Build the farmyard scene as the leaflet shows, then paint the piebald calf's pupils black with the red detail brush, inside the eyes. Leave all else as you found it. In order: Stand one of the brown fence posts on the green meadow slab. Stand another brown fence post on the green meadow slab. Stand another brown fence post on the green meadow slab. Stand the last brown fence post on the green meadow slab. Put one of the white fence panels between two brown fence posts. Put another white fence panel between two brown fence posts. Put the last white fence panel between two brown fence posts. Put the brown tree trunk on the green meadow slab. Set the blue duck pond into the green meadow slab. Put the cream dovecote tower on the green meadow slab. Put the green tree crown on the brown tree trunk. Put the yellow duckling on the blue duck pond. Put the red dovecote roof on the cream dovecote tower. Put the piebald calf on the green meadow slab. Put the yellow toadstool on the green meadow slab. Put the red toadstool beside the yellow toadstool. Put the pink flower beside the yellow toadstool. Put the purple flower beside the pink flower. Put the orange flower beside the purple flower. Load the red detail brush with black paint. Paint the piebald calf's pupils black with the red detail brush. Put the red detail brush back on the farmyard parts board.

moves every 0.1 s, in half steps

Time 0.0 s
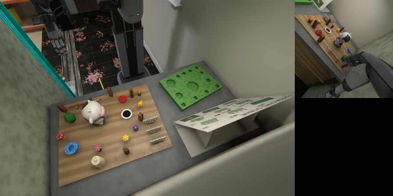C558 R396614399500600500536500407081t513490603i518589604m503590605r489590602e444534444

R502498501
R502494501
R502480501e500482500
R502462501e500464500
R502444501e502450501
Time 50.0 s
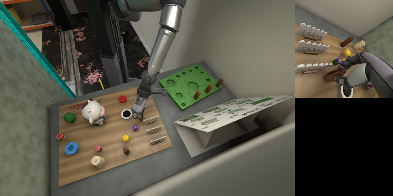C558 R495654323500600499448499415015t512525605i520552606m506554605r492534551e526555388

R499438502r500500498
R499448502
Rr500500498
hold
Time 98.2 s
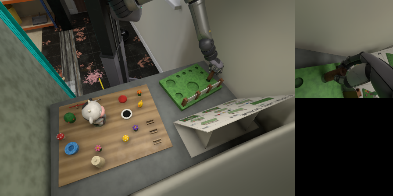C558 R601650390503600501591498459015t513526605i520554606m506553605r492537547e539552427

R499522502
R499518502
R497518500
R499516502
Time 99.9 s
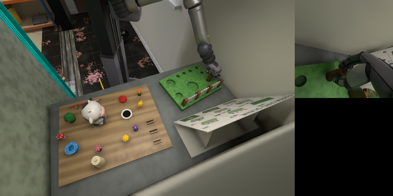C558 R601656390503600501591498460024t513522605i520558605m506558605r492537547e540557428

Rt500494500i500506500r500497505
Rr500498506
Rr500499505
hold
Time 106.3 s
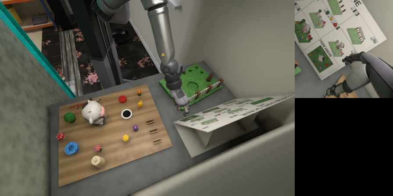C558 R538637322502600500550499414073t513497605i520582605m506582605r492534555e498537383

R407498396502534501500
R405498400500534500500
R397498411499534502500
R388498422499534502500
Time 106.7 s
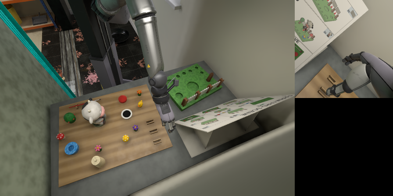C558 R521638305502600500531500405073t513497605i520582605m506582605r492534555e491540374

R379498438499534502500
R373498453500534500500
R366498465500534500500
R365498474500534500500
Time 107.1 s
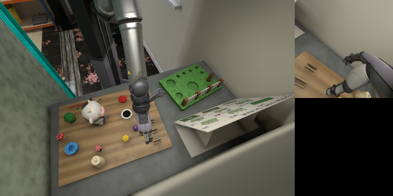C558 R499638295502600500511500401073t513497605i520582605m506582605r492534555e483540369

R364498479499534502500
R363498480500534503500
R364498479500534503500
R364498479499534502500
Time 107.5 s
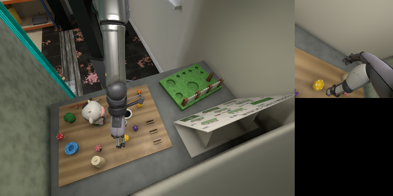C558 R475637291501600500491500400073t513497605i520582605m506582605r492534555e475539366

R364498479499532502500
R364500479499532502500
R363504480500534500500
R364510482500534500500
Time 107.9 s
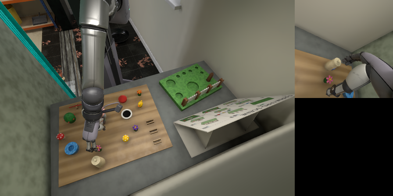C558 R451638287501600500471500404073t513497605i520582605m506582605r492534555e465541362

R368526487500534500500
R373542490500534503500
R382560495500534503500
R390574498500534503500
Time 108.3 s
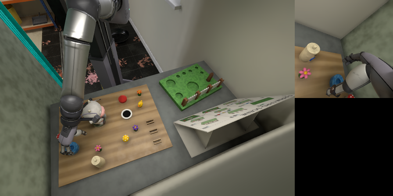C558 R431643285501600500454501411073t513497605i520582605m506582605r492534555e456549357

R404590501499530502500
R420592503499526502500
R448566503
R473532503
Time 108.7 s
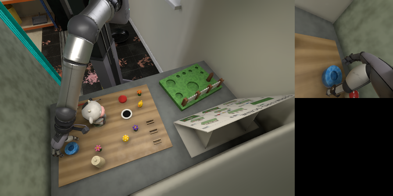C558 R414660285500600501439501421073t513497605i520582605m506582605r492534555e451565353

hold
hold
hold
hold
hold
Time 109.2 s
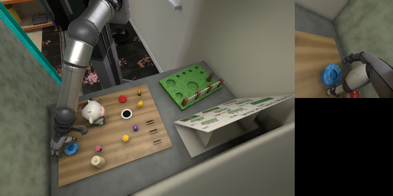C558 R413661285500600500438500422073t513497605i520582605m506582605r492534555e451566353

hold
R503496502
hold
R503498502
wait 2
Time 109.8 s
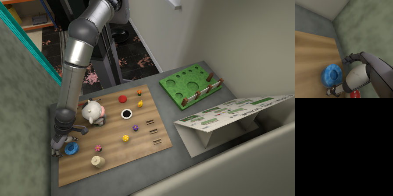C558 R413661285500600500438500422073t513497605i520582605m506582605r492534555e451566353

hold
R502510501
R503522502
R503528502
R502526501
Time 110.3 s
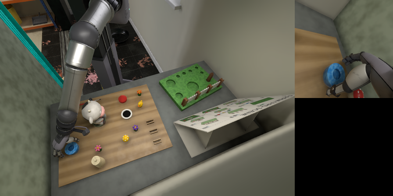C558 R414664285500600500438500422073t513497605i520582605m506582605r492534555e451569353

R500516503
hold
R500500503498502499500
Rt500504500i500496500m499496500
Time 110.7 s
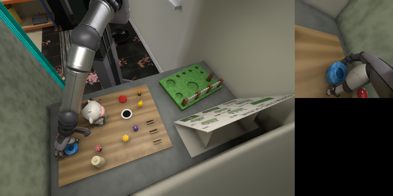C558 R413666285500600500438500422073t513497605i520582605m506582605r492534555e451571353

Rt500505500i500495500m499495500
Ri500495500m500495500
Rt500504500i500495500m500495500
Rt500504500i500495500m500495500
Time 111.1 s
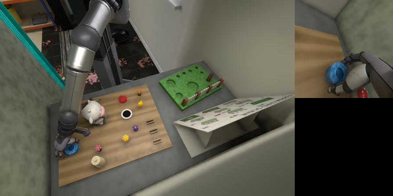C558 R413666285500600500437500422061t513502605i519575605m505576605r492534555e451571353

Rt500505500i500495500m500495500
Rt500504500i500495500m500495500
Rt500504500i500495500m500495500
Rt500501500i501500500m500499500
Rt500506500i500498500m500498500
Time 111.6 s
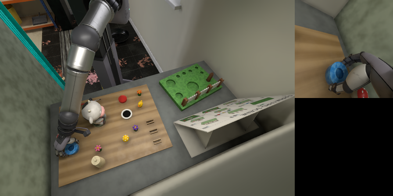C558 R413666285500600500437500422052t513506605i520571605m505571605r492534555e451571353

Rt500513500i500496500m500496499r500500498
Rt500516499i499493500m500494499
R502496501m500493499r500500497
R502490501i499492500m500492499
R502478501t501514499r500500498
R503454502i499491499r500500498
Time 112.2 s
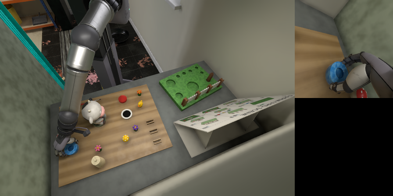C558 R413665285500600500437500422051t513507605i520570606m505571605r492534551e451570353

R503438502r500500498
R500446503
Ri499493500r500501498
hold
